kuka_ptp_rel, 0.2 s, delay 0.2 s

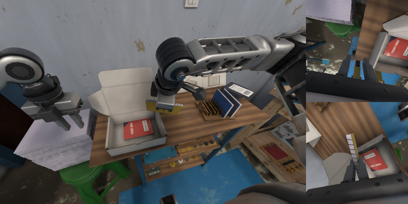R joints 102 41 -90 130 -101 95 22, 384 -131 1023, 38 -9 -92, -84 38 -39, 9. L joints 98 51 -91 116 97 -92 64, 391 188 993, 0 0 -100, -2 -100 0, 33. Torso joints 408. Base. Head -15 42. Camera 121 -22 1287, 72 -19 -67, -26 -97 0

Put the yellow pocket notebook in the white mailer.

R: PTP_REL {A1 -1.12, A2 -7.09, A3 -2.14, A4 -2.84, A5 -5.14, A6 -1.57, A7 -3.19}
R: GRIP(0.3)
L: PTP_REL {A1 0.00, A2 -0.07, A3 0.00, A4 -0.03, A5 0.00, A6 -0.01, A7 0.04}
